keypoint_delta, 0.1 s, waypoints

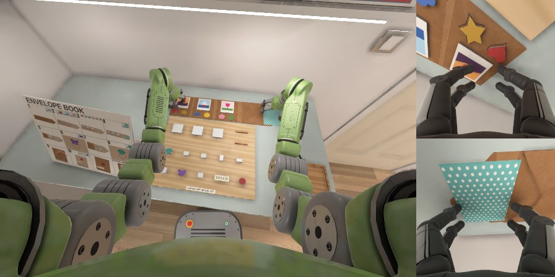R 342 665 553, 3 92 39, -99 -3 14, 88, tips 18 -51 146, 18 53 146, -18 51 146, -18 -51 147. L -179 660 607, 1 92 40, -90 18 -39, 40, tips 18 28 146, 18 -28 146, -18 -28 146, -18 28 146. Base. Head 0 60. Camera 688, 0 87 50, 100 0 0

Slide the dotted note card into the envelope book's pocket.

R504499501499504496493494510t500500500i500500500r500500500 L499506500498502497507500499t501503502i500501500m500500500r500500500 B500500500 E501495
